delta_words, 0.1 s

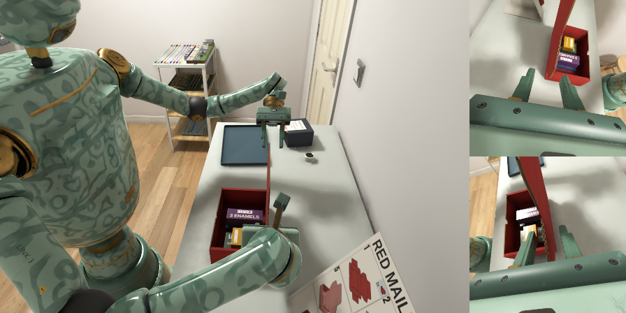R 64 534 430, 7 62 78, 100 0 -9, 39. L 107 513 750, -8 61 -79, -99 0 10, 44. Base. Camera 1552, -2 60 80, 100 3 0

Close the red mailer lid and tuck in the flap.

R right 3 down 10 away 25 tipaway 0 L right 25 down 8 near 10 tipaway 0 B500500500
